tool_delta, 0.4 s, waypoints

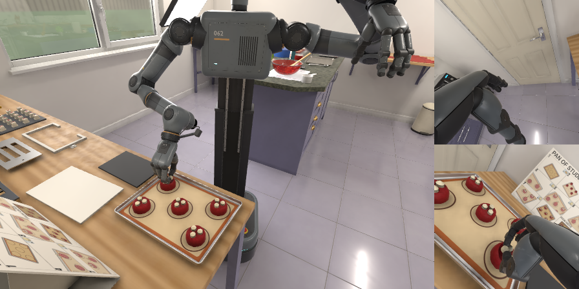R -160 534 617, 1 100 0, -38 0 -92, 2, tips 17 32 107, 25 56 109, 6 45 63, -13 42 57. L 387 127 594, -2 100 0, -11 0 99, 96, tips 17 13 122, 29 -106 123, 6 -107 125, -18 -107 121. Base. Camera 572, 1 53 85, 100 -2 0

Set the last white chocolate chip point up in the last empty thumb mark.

R499499510500500500499t501505498i500496497m500500500r500500500 L500500500 B500500500
